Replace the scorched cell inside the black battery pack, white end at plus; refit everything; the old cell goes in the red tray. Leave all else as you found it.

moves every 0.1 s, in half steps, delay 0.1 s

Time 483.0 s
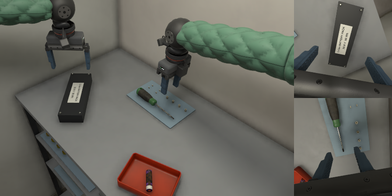C542 R528646427495600505572500569050e593555318 L441638441500600500400500497110e341559364

hold
hold
L497496496
hold
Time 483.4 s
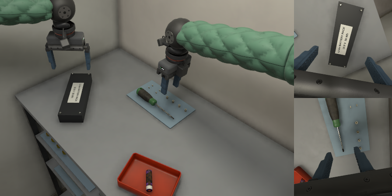C542 R528646427495600505572500569050e593555318 L441638441500600500400500497110e341559364

hold
hold
hold
hold
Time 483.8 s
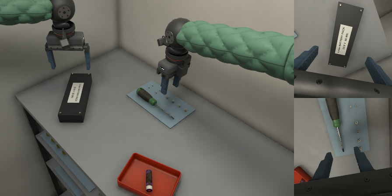C542 R528646427495600505572500569050e593555318 L441638441500600500400500497110e341559364

done
